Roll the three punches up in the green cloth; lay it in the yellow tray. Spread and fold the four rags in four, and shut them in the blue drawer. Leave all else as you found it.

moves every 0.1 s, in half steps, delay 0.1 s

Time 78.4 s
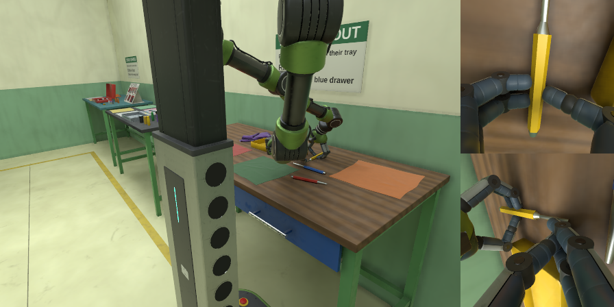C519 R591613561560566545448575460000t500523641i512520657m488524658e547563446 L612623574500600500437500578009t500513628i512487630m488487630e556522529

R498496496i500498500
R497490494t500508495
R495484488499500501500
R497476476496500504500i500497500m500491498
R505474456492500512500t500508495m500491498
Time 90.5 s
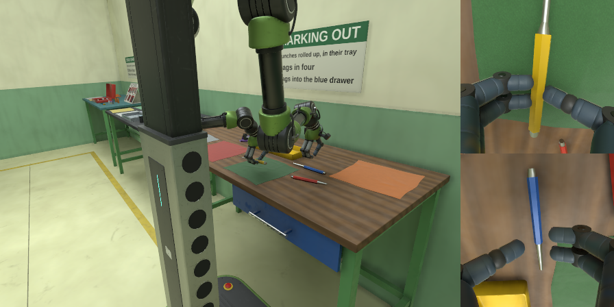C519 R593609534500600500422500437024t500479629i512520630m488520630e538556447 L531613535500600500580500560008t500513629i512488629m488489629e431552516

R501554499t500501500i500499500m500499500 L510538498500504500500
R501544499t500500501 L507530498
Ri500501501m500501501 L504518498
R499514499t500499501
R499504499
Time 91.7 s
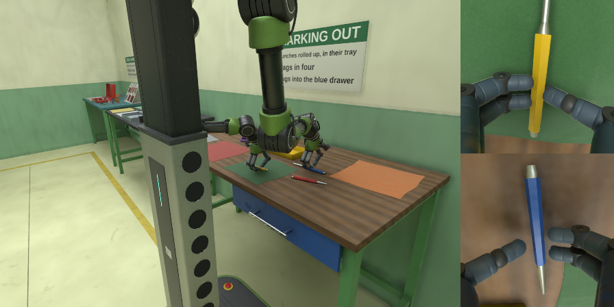C519 R594619534500600500422500437022t500480629i512519631m488519630e538556448 L532621535500600500581500558008t500513629i512488629m488489629e433553516

L499504499
L499506499
L499504499
L499504499
L499504499
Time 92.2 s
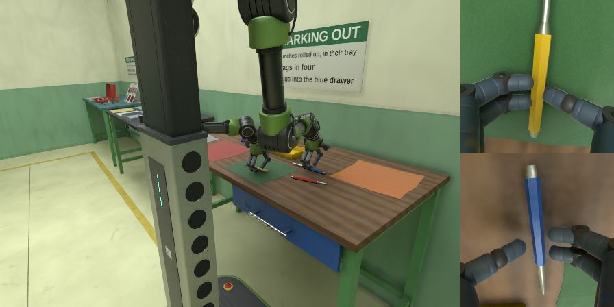C519 R594619534500600500422500437022t500480629i512519631m488519630e538556448 L532622535500600500581500558008t500513629i512488629m488489629e433553516

L499506499
L499506499
L499506499
L499504499
L499504499
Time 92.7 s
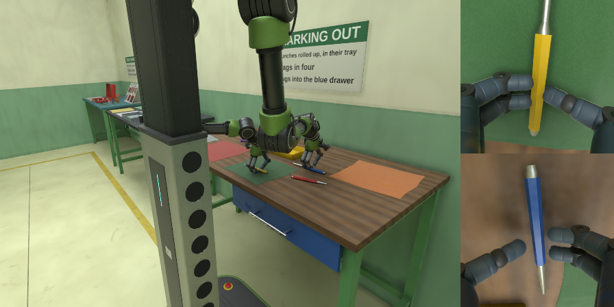C519 R594619534500600500422500437022t500480629i512519631m488519630e538556448 L532623535500600500581500558008t500513629i512488629m488489630e433553516

L499504499
hold
L499498499
hold
hold
hold
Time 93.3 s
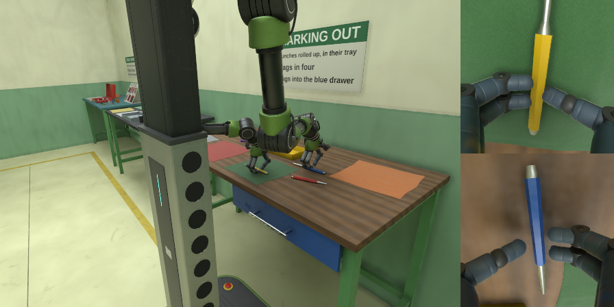C519 R594619534500600500422500437022t500480629i512519631m488519630e538556448 L532623535500600500581500558008t500513628i512488629m488488630e434553516

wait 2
Lt500489494i500508497m500508496
Lt500491495i500507498m500507497
Li500506498m500506497
L500498497t500495497i500503499m500503498
Lt500502500i500497500m500496500
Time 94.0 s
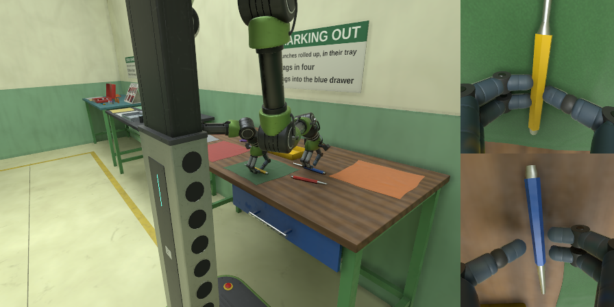C519 R594619534500600500422500437022t500480629i512519631m488519630e538556448 L532623535500600500581500558008t500513629i512488630m488488630e433553516

L499496499t500506501i500494501m500494501
Lt500506501i500494501m500494501
Lt500505501
Lt500502500i500498500m500498500
hold
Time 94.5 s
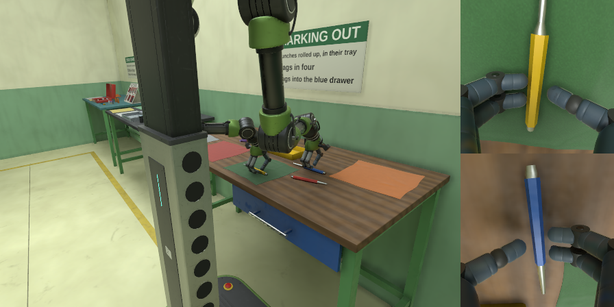C519 R594619534500600500422500437022t500480629i512519631m488519630e538556448 L532623535500600500581500558021t500520630i512482631m488482631e433553516

hold
hold
L500492497i500501500m500501500
L500486497
L500474497
L500464500
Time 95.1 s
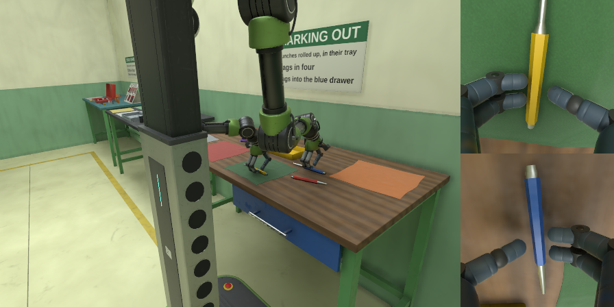C519 R594619534500600500422500437022t500480629i512519631m488519630e538556448 L532621535500600500581500558020t500520629i512482630m488482631e433553516

L503458503499496499500t500499500
R499500499 L507458507497490497500t500500501
R499502499 L516466512497480497500t500498499i500502499m500502499
R499504499 L525474520494470497500t500497500i500502500m500502500
L534482525493462496500t500497499
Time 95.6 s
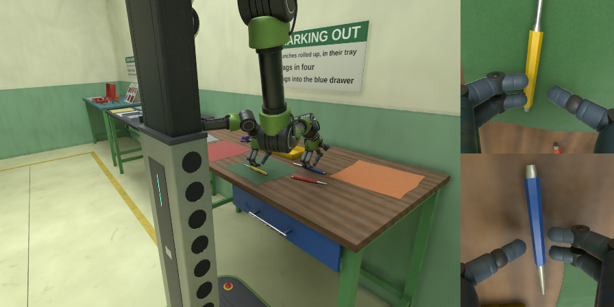C519 R594619534500600500422500437022t500480629i512519631m488519630e538556448 L535614537501600498576500565018t500518629i512483630m488483630e435554515

R499504499t500501500i500499500 L537486528491458495500t500498500i500502500m500502500
R500504500m500499500 L538488529490454496500t500498499
R499506499 L540488531490454496500t500498500i500502500m500502500
L540490531489454498500t500498499m500502499
R500504497 L540490531490454499500t500498501i500502500m500502500
